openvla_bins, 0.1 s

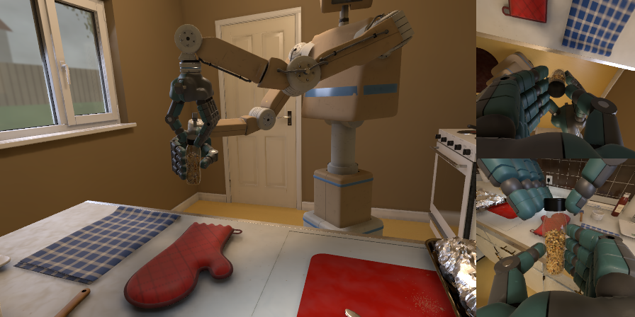R -144 14 903, 9 49 -87, -99 0 -10, 37, tips 0 -33 180, 43 30 184, 14 30 184, -14 30 184, -43 30 184. L -134 -71 847, -1 95 32, -99 -5 13, 32, tips 0 33 180, 43 -24 184, 14 -24 184, -14 -24 184, -43 -24 184. Camera 1259, -5 -97 -22

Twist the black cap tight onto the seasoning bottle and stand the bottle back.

128 128 128 128 128 128 37 128 128 128 128 128 128 128 128 128 128 128 128 128 128 128 128 128 128 128 128 128 24 128 120 126 128 131 127 128 131 127 128 131 127 128 131 127
